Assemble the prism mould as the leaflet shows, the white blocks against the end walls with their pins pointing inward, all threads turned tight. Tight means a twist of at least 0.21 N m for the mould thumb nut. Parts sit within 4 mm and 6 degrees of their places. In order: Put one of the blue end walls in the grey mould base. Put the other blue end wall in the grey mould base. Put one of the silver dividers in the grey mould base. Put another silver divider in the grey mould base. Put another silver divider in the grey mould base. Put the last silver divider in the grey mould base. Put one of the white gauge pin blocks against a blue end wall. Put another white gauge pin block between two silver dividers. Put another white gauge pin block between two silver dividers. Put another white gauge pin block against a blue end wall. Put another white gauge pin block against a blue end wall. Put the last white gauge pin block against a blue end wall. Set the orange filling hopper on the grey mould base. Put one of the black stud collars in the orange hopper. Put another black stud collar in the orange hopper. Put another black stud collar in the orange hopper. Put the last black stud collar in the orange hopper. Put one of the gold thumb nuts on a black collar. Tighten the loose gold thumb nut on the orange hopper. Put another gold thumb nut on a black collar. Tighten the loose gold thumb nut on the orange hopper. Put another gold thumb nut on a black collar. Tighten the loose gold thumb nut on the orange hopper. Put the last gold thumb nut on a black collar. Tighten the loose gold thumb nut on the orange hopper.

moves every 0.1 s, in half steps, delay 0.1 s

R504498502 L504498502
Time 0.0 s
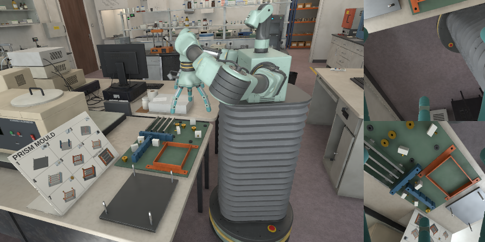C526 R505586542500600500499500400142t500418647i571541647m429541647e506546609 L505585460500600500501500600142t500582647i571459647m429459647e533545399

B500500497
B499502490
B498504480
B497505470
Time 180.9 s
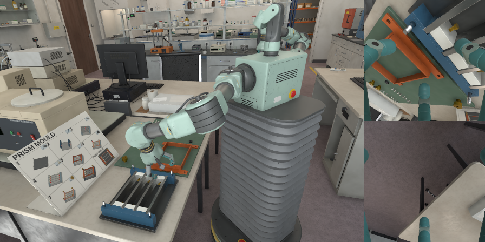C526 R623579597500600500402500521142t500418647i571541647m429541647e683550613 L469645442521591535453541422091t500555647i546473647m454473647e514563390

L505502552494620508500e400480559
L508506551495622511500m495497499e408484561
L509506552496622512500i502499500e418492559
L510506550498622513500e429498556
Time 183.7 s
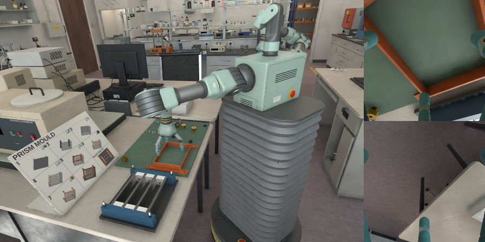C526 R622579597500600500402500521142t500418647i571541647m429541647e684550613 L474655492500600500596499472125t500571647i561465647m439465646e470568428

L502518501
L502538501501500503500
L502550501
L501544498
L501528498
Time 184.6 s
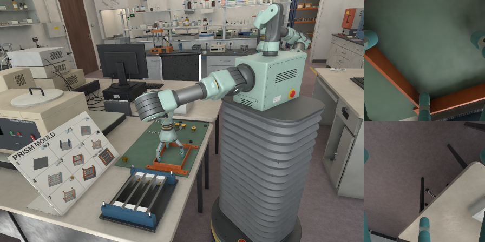C526 R622579597500600500402500521142t500418647i571541647m429541647e684550613 L474665492499600500596501472125t500571647i561465647m439465646e468572431

Lt500506499i508495498m492496498
Lt500514495m492495497
Lt500514495i509495497m491495497
Lt500514494i507496498m494496498
Lt500513493i505497498m496498499
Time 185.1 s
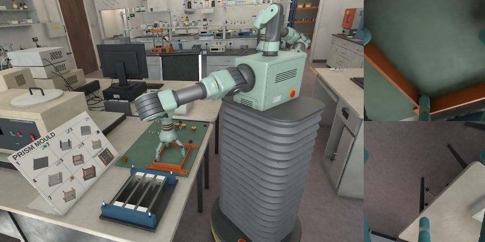C526 R622579597500600500402500521142t500418647i571541647m429541647e684550613 L474665492499600500596501472142t500581644i569460645m432461645e468572431

Lt500513493i506496497m496498499
Lt500512494i507493496m496497499
Lt500510494i507491495m496494497
L503496499t500510494i506488495m495491496
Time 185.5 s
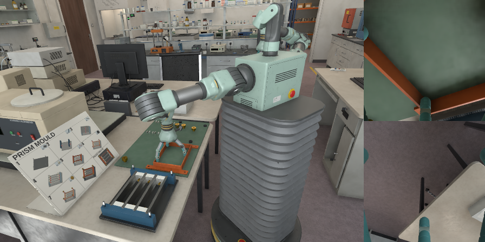C526 R622579597500600500402500521142t500418647i571541647m429541647e684550613 L474665492499600500596501472142t500586641i572461644m428461645e468572431

Lt500511494m494488495
Lt500514494i506488495m494488495
hold
hold
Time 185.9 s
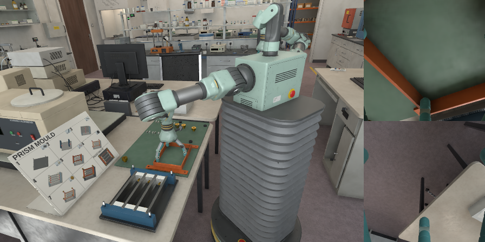C526 R622579597500600500402500521142t500418647i571541647m429541647e684550613 L474665492500600500596500472142t500583640i573460644m427460644e468572431

hold
hold
L500496500
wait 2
L500484500
L501472498
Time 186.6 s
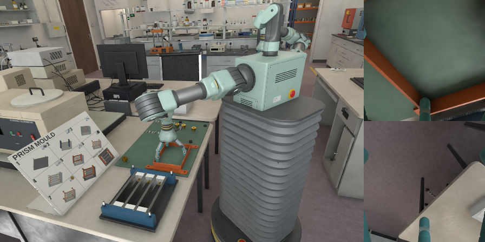C526 R622579597500600500402500521142t500418647i571541647m429541647e684550613 L474665492500600500596500472142t500583641i573459644m428459644e468572431

L502454496500498500500
L501440494500494500500
L497422483500480500500
L495416470500464500500
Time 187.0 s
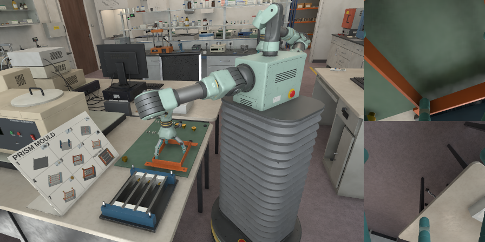C526 R622579597500600500402500521142t500418647i571541647m429541647e684550613 L474659492500600500596500473142t500583641i573459644m428459644e469569429

L491424457500448500500
L489444447500438500500
L487466442500430500500
L486480439500428500500
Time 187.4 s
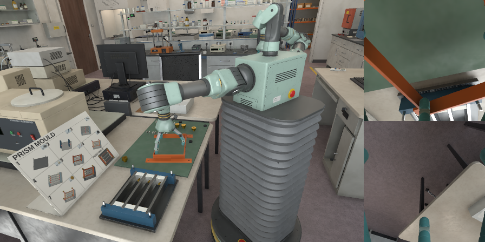C526 R622579597500600500402500521142t500418647i571541647m429541647e684550613 L472646486499600500600501500142t500583641i573459644m428459644e475559421

L485490441499428497500e535472462
L485492441499430497500e534478464
L485494441500430500500e535482466
L485494441500430500500
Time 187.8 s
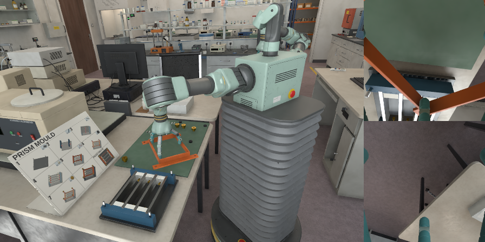C526 R622579597500600500402500521142t500418647i571541647m429541647e684550613 L469645476500600500591500543142t500583641i573459644m428459644e481553414

L487496442500430500500
L487494442500430500500
L487494442500430500500
L487494442500430500500
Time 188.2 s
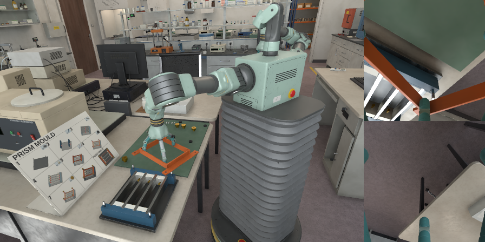C526 R622579597500600500402500521142t500418647i571541647m429541647e684550613 L467644465500600500564500577142t500583641i573459644m428459644e488549409

L485494441500430500500e538494470
L485492441500430500500
L486492439500430500500
L488492440500430500500
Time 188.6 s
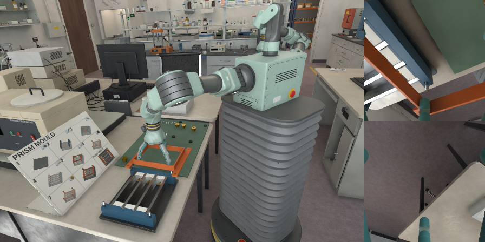C526 R622579597500600500402500521142t500418647i571541647m429541647e684550613 L464644455500600500526500597142t500583641i573459644m428459644e494548404

L487494442500430500500
L487494442500430500500e528508481
L487494442500430500500
L487494442500430500500
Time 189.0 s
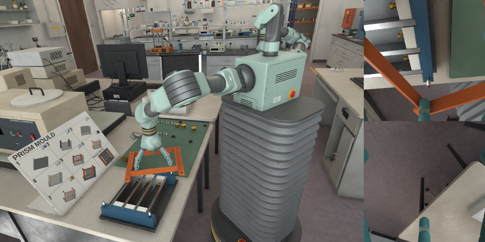C526 R622579597500600500402500521142t500418647i571541647m429541647e683550613 L461644445500600500483501598142t500583641i573459644m428459644e500547400

L488494440500430500500
L487494442500430500500
L487492442500430500500e526508484
L486494444501430503500e523510487
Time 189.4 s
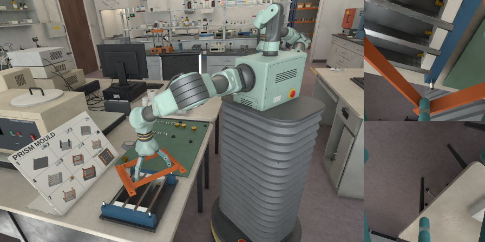C526 R622579597500600500402500521142t500418647i571541647m429541647e684550613 L459644434501600500443501582142t500583641i573459644m428459644e505548397

L487494446501434503500e523510487
L488496449499438502500e520510488
L492496455500448500500
L492498462500456500500
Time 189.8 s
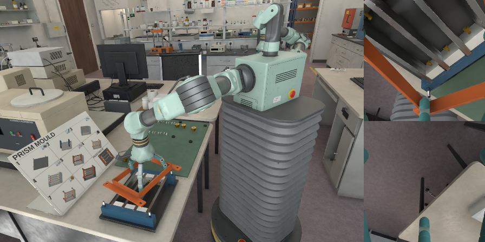C526 R622579597500600500402500521142t500418647i571541647m429541647e683550613 L456644425500600500414500552142t500583641i573459644m428459644e509550394

L497500471500468500500
L497500480499478502500
L498500490501488503500
hold
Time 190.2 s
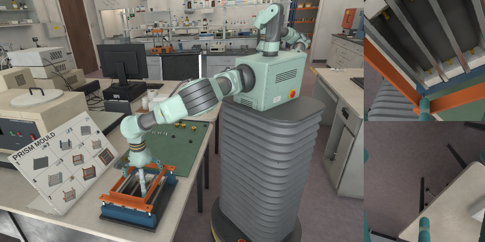C526 R622579597500600500402500521142t500418647i571541647m429541647e683550613 L455645419501600500405501531142t500583641i573459644m428459644e510551393

hold
L504494500500500500500
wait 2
L503502499501500503500
L504510497
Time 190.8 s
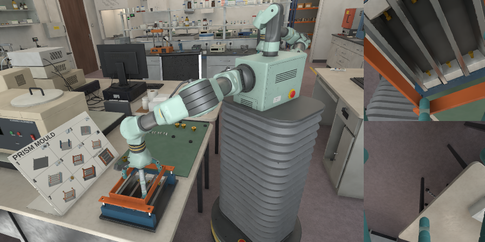C526 R622579597500600500402500521142t500418647i571541647m429541647e683550613 L454645419500600500404500529142t500583641i573459644m428459644e510551393

L504514497500500504500
L504512497
L503506499
hold
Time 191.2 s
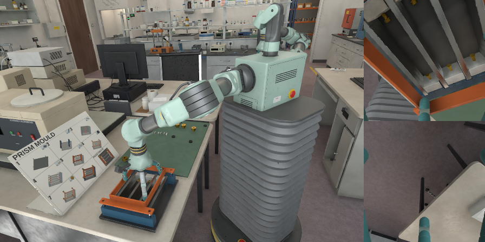C526 R622579597500600500402500521142t500418647i571541647m429541647e683550613 L454648418499600500404499529142t500583641i573459644m428459644e510553393

hold
hold
L503502499502500501500
L500510500
L500514500
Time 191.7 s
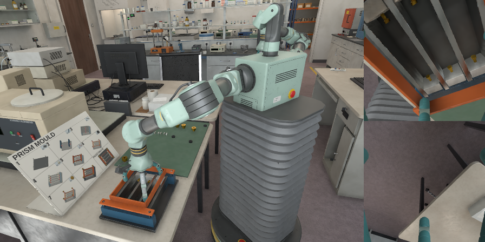C526 R622579597500600500402500521142t500418647i571541647m429541647e683550613 L455649418499600500404499529142t500583641i573459644m428459644e510553393

L502512501
hold
hold
hold
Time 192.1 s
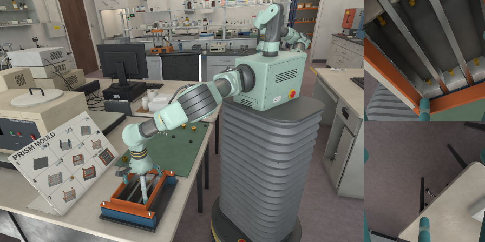C526 R622579597500600500402500521142t500418647i571541647m429541647e683550613 L454652418499600501404499529142t500583641i573459644m428459644e509555393

L503494499
hold
L501498498
L503504499
L503506499
L503504499
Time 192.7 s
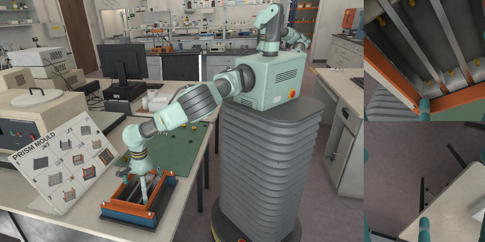C526 R622579597500600500402500521142t500418647i571541647m429541647e683550613 L454652418499600501404498529142t500583641i573459644m428459644e509555393

hold
hold
Lt500498504i490504503m509505503
L503498499t500485506i487507503m512507503
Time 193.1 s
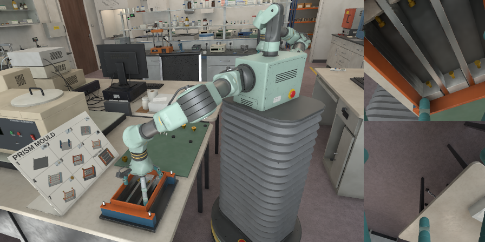C526 R622579597500600500402500521142t500418647i571541647m429541647e683550613 L454653418498600500404498529142t500583641i574459644m427459644e508556393

Lt500488506i485507505m514508505
Lt500483505i482511505m518511505
Lt500484503i478513503m522513503
L503492499t500501499i500500498m500499498
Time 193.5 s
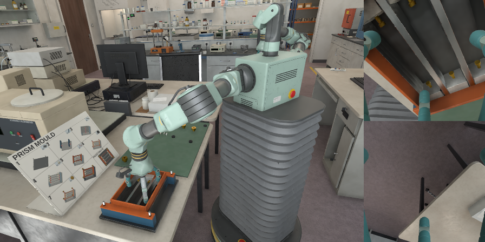C526 R622579597500600500402500521142t500418647i571541647m429541647e683550613 L454653418498600501404498529114t500567648i556468649m444468649e509556393

L503472499i506496497m493496497
L503450499t500506498e516482495
L503440499t500498500i498501500m502501500
L503444499t500498499i502499499m498499499
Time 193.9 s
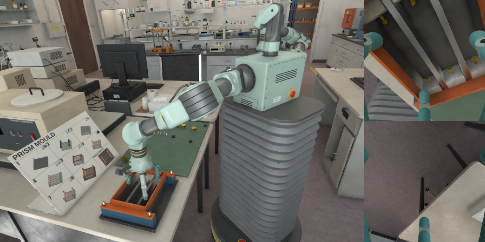C526 R622579597500600500402500521142t500418647i571541647m429541647e683550613 L454648418498600501404498529117t500569647i557467647m443467647e510554393

L503462499
Lm497498499
hold
hold
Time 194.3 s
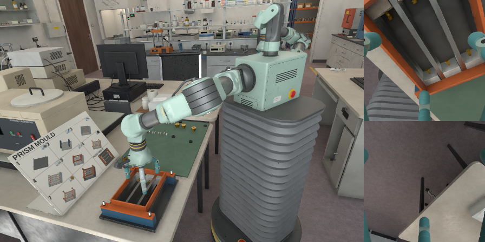C526 R622579597500600500402500521142t500418647i571541647m429541647e683550613 L454643418498600501404498529118t500567646i558467646m442467647e512551392

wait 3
L503498499
hold
hold
L503498499i501500500m499499500
Lt500504501i504498501m496498501
Lt500509502i509495501m491495501
Lt500509501i509495500m490494500
Lt500509499i509495499m491495499
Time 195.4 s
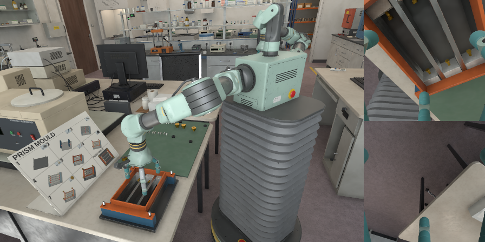C526 R622579597500600500402500521142t500418647i571541647m429541647e683550613 L455643418498600501404498529128t500572647i562464647m438464647e512551392

Lt500506499
Li503498500
Lt500502500
hold
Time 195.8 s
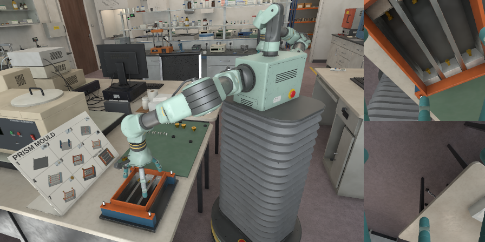C526 R622579597500600500402500521142t500418647i571541647m429541647e683550613 L455643418498600501404498529142t500581647i571459646m429459646e512551392

L499494511t500489500i492505500m508505500
L493490530t500487500i489506500m511506500
L484490566500502500500m510506500
L476496604t500493500i491505500m510506500e437510531
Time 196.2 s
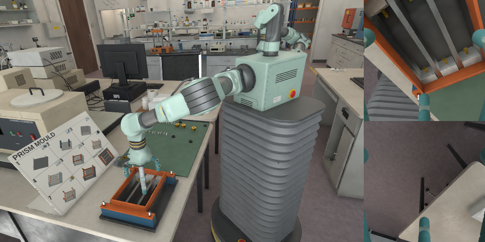C526 R622579597500600500402500521142t500418647i571541647m429541647e683550613 L454642421498600501404498529127t500571647i563464647m438464647e511550393

L469502635501504498500t500494500i490506500m510506500e414522546
L464510653t500495500i490506500m510506500e401534557
L470514660t500495500i491505500m510506500e395542570
L482516662500502500500t500494500i490506500m510506500e397544578
